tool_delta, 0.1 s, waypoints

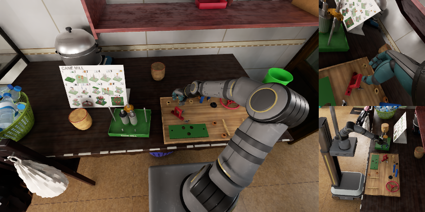R 103 615 514, -2 100 0, -52 -1 85, 37, tips 13 14 104, 17 64 105, 3 65 105. Base. Camera 1543, 0 79 61, 100 0 0

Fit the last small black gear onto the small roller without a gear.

R436481516500499518501t499500500i500500500m500500500 B501500500
